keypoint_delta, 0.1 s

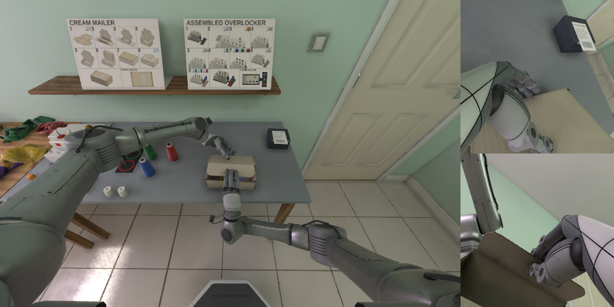R -3 542 410, 3 -18 98, -1 -98 -18, 0, tips 17 44 133, 25 56 135, 7 57 134, -11 57 132. L 2 575 550, 69 48 -54, -26 -54 -80, 80, tips 11 -5 134, 25 -101 135, 7 -102 135, -11 -106 131. Base. Head 0 46. Camera 1450, 0 72 69, 100 0 0

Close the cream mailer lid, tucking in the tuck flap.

R500523516501483499501484496t504536481i496479489m498489495r500492496 L502504496498497497501502504t499505500i500500500m500502500r500506501 B500500500
